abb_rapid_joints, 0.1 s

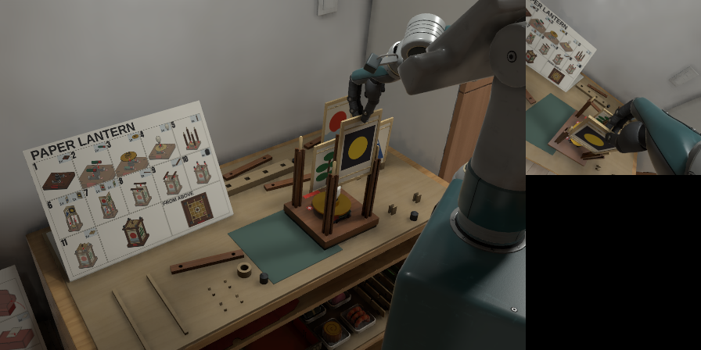R joints 62 115 -52 125 82 -64 43, 370 -455 341, 2 0 -100, 92 -40 2, 0, tips 15 40 125, 24 55 126, 6 55 126, -10 43 56, -22 42 51. Torso joints 698. Base. Camera 28 486 881, 43 -69 -58, -85 -53 0
MoveAbsJ [62.4,115.2,-52.1,124.8,81.9,-63.9,42.6], vmax, fine, tool0;
g_MoveTo 0.0;
Set_thumb [15.4,40.2,124.8];
Set_index [24.1,55.4,125.5];
Set_middle [6.3,54.9,125.8];
Set_ring [-9.8,42.9,55.9];
Set_little [-22.1,41.7,50.8];
Set_torso [698.4];
Set_base [0.0,0.0,0.0];

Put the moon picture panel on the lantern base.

MoveAbsJ [62.0,115.6,-54.5,125.5,80.1,-61.6,43.7], vmax, fine, tool0;
Set_thumb [16.2,55.8,119.2];
Set_index [22.2,47.0,122.0];
Set_middle [5.6,46.4,121.9];
Set_ring [-9.9,43.1,55.8];
Set_little [-21.4,41.8,51.4];
